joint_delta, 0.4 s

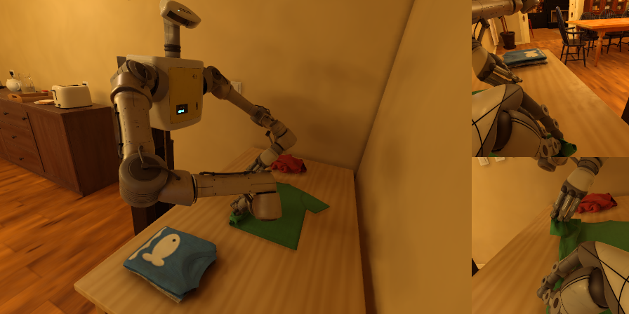R joints 44 44 -57 92 116 -79 -32, 445 -137 808, -70 1 -72, 1 100 0, 0, tips 20 59 129, 28 61 136, 5 47 130, -11 53 132. L joints 36 49 -48 115 103 -76 -22, 405 126 845, -54 1 -84, 1 100 0, 0, tips 19 -50 132, 27 -62 136, 5 -58 134, -12 -54 131. Torso joints 744. Base. Camera 715 -770 1313, -37 84 -39, 90 43 8

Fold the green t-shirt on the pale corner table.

R508488501471505486492500t503525483i492474487m500500499r500500500 L526473502424534467461500t504467479i494526488m500509495r500500500 B500500500
